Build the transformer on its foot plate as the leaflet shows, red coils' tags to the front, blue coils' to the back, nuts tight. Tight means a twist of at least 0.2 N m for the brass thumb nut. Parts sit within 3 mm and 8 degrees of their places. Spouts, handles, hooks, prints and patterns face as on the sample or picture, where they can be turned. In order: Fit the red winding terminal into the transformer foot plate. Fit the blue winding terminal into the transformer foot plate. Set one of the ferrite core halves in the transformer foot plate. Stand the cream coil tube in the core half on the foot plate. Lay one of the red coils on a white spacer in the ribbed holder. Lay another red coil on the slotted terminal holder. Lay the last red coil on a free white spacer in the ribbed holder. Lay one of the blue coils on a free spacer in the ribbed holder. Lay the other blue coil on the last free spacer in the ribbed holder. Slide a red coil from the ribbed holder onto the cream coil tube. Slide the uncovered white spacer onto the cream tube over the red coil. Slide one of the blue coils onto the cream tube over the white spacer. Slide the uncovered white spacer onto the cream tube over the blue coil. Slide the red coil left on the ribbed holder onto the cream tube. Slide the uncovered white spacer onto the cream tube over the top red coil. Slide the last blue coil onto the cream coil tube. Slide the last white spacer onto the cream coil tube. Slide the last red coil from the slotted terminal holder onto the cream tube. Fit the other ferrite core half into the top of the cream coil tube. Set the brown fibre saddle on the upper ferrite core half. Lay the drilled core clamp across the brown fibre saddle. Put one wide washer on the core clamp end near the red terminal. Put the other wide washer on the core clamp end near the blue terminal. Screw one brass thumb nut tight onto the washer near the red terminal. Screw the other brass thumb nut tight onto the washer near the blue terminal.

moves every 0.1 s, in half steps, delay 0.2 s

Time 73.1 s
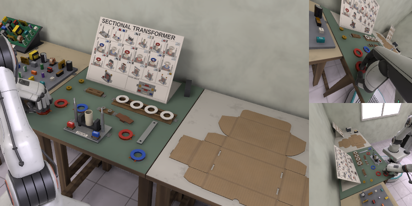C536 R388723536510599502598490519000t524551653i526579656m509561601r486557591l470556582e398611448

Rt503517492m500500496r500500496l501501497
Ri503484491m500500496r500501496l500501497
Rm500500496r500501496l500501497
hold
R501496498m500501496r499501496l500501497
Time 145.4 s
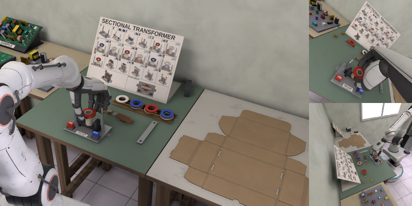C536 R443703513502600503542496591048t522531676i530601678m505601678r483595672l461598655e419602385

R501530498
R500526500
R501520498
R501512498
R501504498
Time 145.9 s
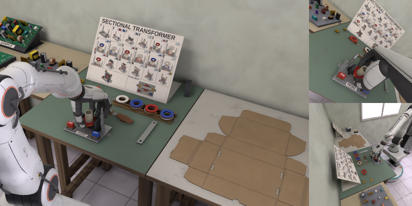C536 R444712513502600503542496591048t522531676i530600678m505601678r483595672l461598655e419601389

hold
hold
hold
Rt500505499i499496499m500498499
Rt500499500i500499500m500499500
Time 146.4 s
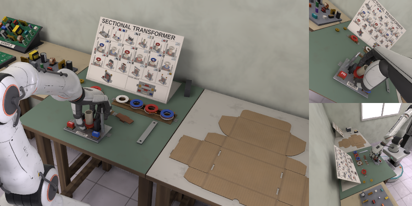C536 R444713513502600503542496591048t522531676i530601678m505601678r483595672l461598655e419601390

Ri500501500m500501500r500501500l500501500
Rt500499500i500502500m500502500r500502500l500502500
Rt500498500i500503500m500503500r500503500l500503500
Rt500497500i500503500m500503500r500504500l500504500
R500500500t500497500i500503500m500503500l500504500
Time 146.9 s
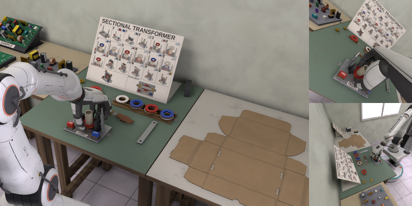C536 R444713513502600503542496591053t521529676i530603678m505603678r483597672l461600655e419601390

Ri500503500m500503500r500508500l500508500
Rr500509500l500508500
hold
R502492501t500499501l500503500
R502478501
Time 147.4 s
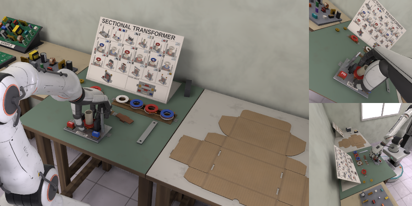C536 R443713513502600503542496591059t521526676i530607678m505607678r483607672l461610655e419601390

R501460498
R501446498
R500450500
R500462500
R500476500
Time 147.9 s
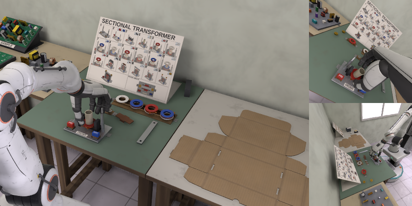C536 R444703513502600504542496591060t521525677i530607678m505607678r483608672l461611655e419602384

R500486500
R500492500
hold
hold
hold
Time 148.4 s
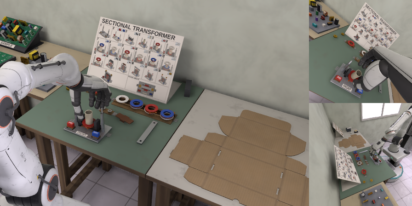C536 R443699513502600503542496591060t521525677i530607678m505607678r483608672l461611655e418603382

R503484499
R503464499
R500442500
R500432500
R500442500
R500462500
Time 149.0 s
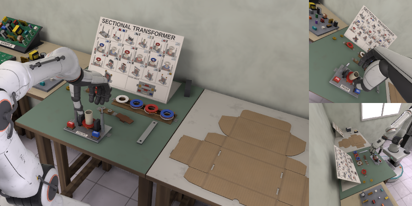C536 R444690513502600504542496591060t521525677i530607678m505607678r483608672l461611655e418604379

R502480501
hold
hold
hold
R500500500 B501501500
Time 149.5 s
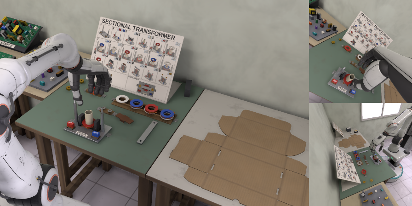C536 R444683513502600503542496591060t521525677i530607678m505607678r483608672l461611655e418604378

B505509500
B512521500
B519530500
B520532500
B515525500
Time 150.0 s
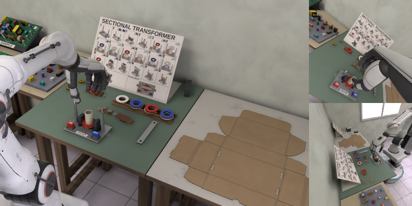C536 R438682520502600504542496591060t521525677i530607678m505607678r483608672l461611655e412604385

B507511500
hold
hold
hold
hold
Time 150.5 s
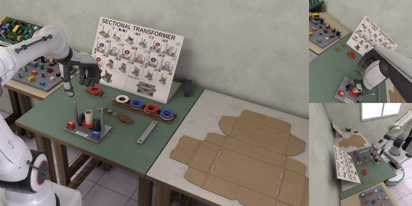C536 R434683526502600503542496591060t521525677i530607678m505607678r483608672l461611655e407604391

hold
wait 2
Rt500496501i499506502m501494497r500498500
Rt500483502i497520503m501476483r500483494l501491499
Rt500470500i494531500m502458455r502454465l505467487
Rt500466498i493530497m502464441r503452437l509447460
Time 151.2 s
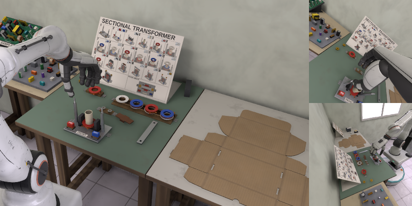C536 R433683526502600503542496591063t521523677i529611679m506603676r483607672l461610655e407604391

Rt500475496i494522495m502481453r503472439l507457438
Ri497511497r501493462l503481449
Rm501498491l501498471
Rm500500494
Rr500500497l501500495
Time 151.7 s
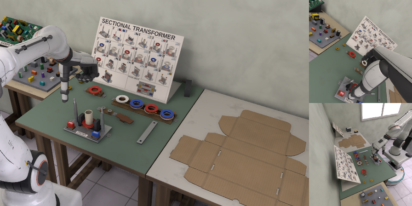C536 R433683526502600503542496591099t521485675i521649676m508561611r486557601l469555592e407604391

Rr501500497
Rr501500497
Rt500509502i500498501r500501497
R502488501500504500500t500514502i500492502
R505476504500508500500t500517502i500488502
R510482508501518503500t500513500i500489500
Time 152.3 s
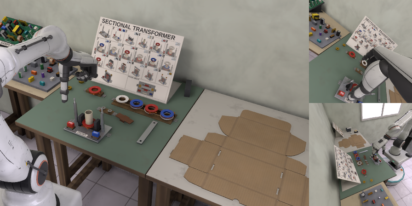C536 R433682526502600503543496590094t521489676i521647677m508562606r486556595l470555585e407604391

R517498511502528505500t500511500i500494499
R520508514503534503500t500511500i500497498
R519512516501536503500t500513500i500495499
R518514515501536503500t500511500i500491500
R520514514504538501500t500509500i500490500
